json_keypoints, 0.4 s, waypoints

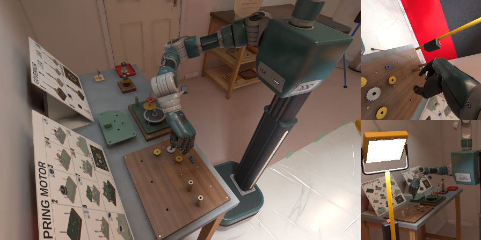R 474 85 120, 27 17 -95, -54 84 0, 18, tips 15 24 125, 16 70 126, 6 44 74, -10 40 66, -22 39 59. Base. Camera 658 471 671, -30 -65 -70, -93 36 7
{"arm": {"points": [441.3, 64.3, 234.0, 483.8, 68.9, 120.3, 463.3, 101.2, 120.3], "thumb": [15.4, 23.9, 124.7], "index": [15.7, 70.3, 125.9], "middle": [6.0, 43.9, 74.5], "ring": [-9.8, 40.3, 65.8], "little": [-21.7, 39.2, 59.2]}, "base": [0.0, 0.0, 0.000]}

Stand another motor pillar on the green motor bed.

{"arm": {"points": [429.1, 144.6, 199.4, 470.9, 155.0, 85.8, 446.6, 183.8, 85.8], "thumb": [15.9, 23.4, 124.6], "index": [15.6, 70.1, 125.9], "middle": [5.7, 43.2, 74.3], "little": [-21.5, 39.3, 59.3]}}
